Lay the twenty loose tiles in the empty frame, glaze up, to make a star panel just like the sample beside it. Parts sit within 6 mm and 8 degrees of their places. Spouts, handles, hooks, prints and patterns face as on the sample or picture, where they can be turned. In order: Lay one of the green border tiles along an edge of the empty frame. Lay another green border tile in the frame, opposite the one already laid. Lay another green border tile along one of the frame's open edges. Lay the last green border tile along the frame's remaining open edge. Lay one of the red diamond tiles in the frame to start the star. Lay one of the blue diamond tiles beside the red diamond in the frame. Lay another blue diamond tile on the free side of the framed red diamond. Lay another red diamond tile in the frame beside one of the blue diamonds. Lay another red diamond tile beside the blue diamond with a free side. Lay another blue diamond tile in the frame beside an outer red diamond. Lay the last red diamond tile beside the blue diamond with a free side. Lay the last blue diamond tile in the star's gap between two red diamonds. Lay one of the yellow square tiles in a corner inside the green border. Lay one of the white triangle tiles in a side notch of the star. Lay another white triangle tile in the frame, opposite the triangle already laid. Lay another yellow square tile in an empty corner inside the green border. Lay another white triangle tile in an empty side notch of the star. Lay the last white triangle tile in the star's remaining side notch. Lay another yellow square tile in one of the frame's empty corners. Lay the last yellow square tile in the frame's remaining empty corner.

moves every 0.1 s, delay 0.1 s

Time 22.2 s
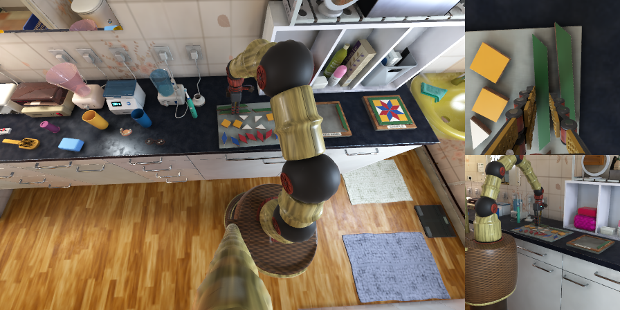C569 R503695397499600500491500600020e528560317

R516480497500506500500
R529481496500511500500
R540486495500515500500
R549491494500519500500
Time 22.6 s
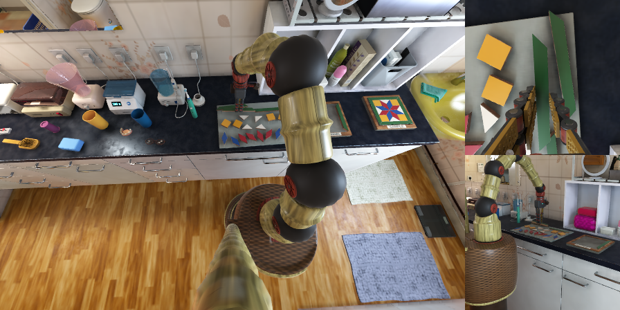C569 R511688396499600500502500600020e532556314

R552494493500520500500
R553497493500521500500
R553498493500521499500
R554498494500521499500
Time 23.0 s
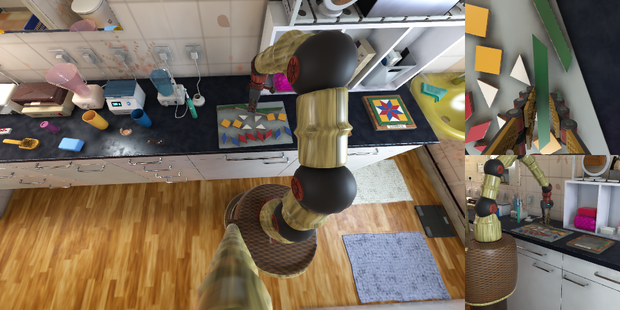C569 R531687394498600501530500595020e541552311

R554498494500521499500
R553498493500521499500
R553498493500521499500
R553498493500520500500
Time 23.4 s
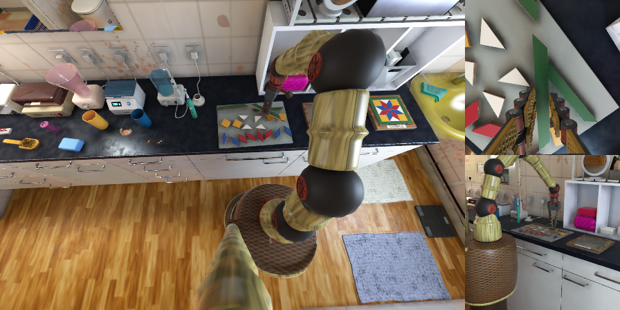C569 R552687392499600501556500583020e550551309

R554498493500520500500
R554498493500521499500
R553498493500521499500
R553499493500521499500
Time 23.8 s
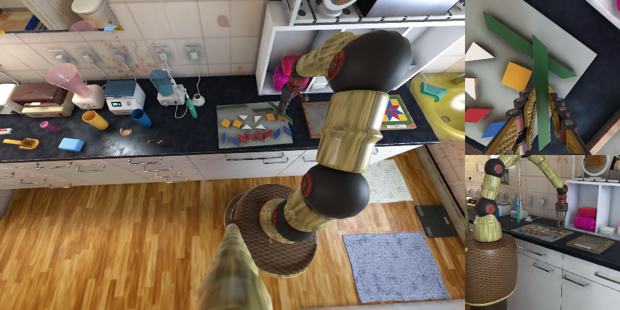C569 R573687390499600501578500563020e559551308

R553500493499521500500
R553501493499521500500
R553501494500521499500
R551502494500520499500
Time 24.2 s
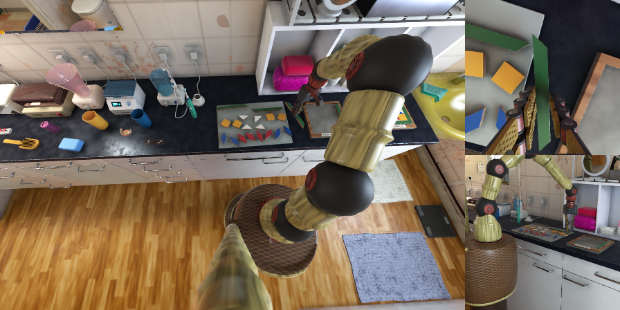C569 R594687388499600500593501538020e569552308

R549502494500519499500
R542502495500516499500
R534502495500513499500
R521500497500509499500
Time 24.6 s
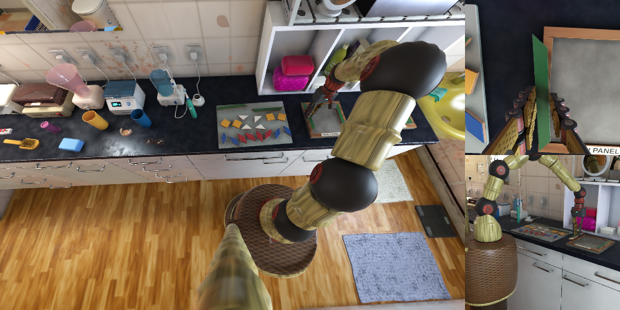C569 R613689386499600500599501514020e578556309

R511499498500506499500
R504499499
hold
R499498499
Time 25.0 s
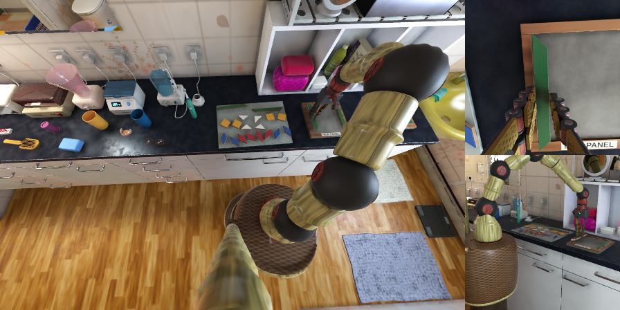C569 R618690386500600500600500506020e581557309

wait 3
R498498499
R497498499
R497498499
hold
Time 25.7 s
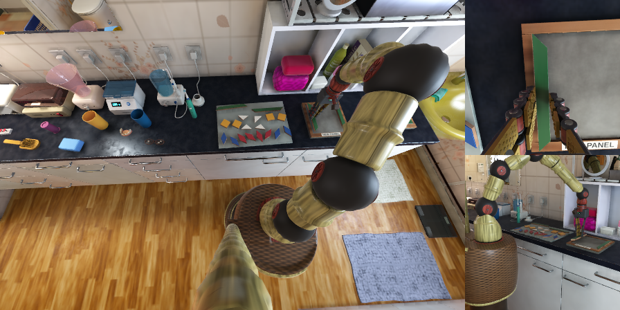C569 R617690386500600500600500507020e581557309

hold
R499498499
hold
R499499499
R498501499
R498503499
R499504499
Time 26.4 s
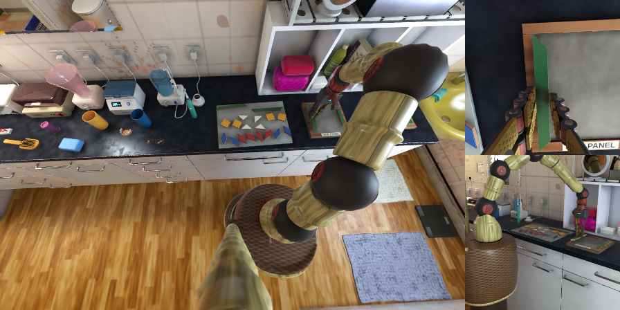C569 R617690386500600500600500507020e581557310

R499504499
R499504499
R499504499
R499503499
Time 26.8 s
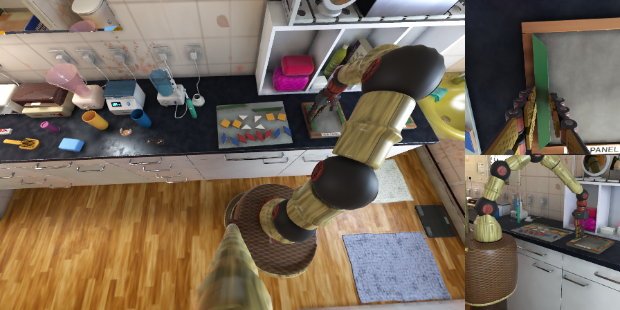C569 R617693386500600500600500507020e581558310

R499502499
hold
R498499499
hold
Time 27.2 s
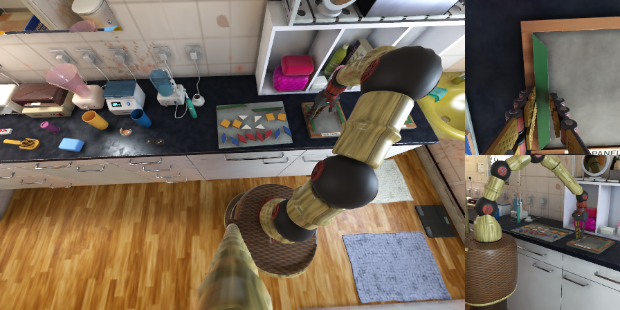C569 R617694386500600500600500507020e581559311

hold
R499499499500500500510
R499499499500500500504
hold
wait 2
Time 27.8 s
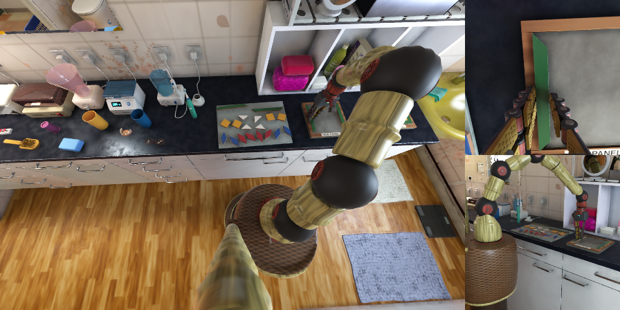C569 R617695386500600500600500507024e581559311

hold
R499498499
hold
hold
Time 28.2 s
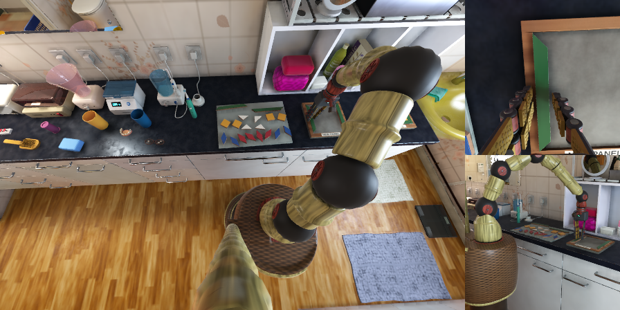C569 R617695386500600500600500507029e581559311

hold
R499494499
R498491499500501500508
R492487500501503500500
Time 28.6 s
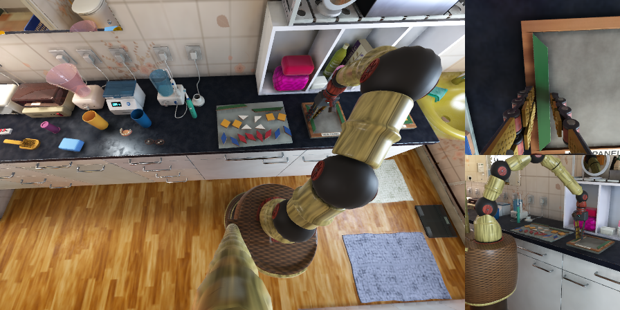C569 R617694386500600500600500507025e581559311

R483486502500505500500
R470487505500510500500
R458490506500514500500
R449494507500517500500
